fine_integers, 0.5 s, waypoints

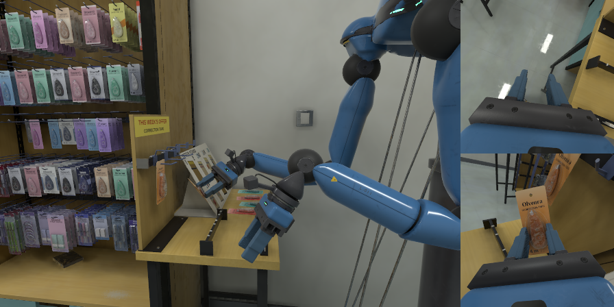R 610 -114 158, 65 66 -38, 74 -43 52, 36. L 429 195 117, 55 14 -82, 24 -97 0, 40. Base. Camera 384 719 410, 15 -98 -14, -99 -15 -2
60973,-11445,15779,-19425,-16122,-16798,3592,42944,19528,11739,-29100,-3529,-9090,3999,0,0,0

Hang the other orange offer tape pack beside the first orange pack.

60012,-7531,18883,-18782,-8693,-20604,0,42937,19535,11740,-29099,-3528,-9092,3999,1,2,1
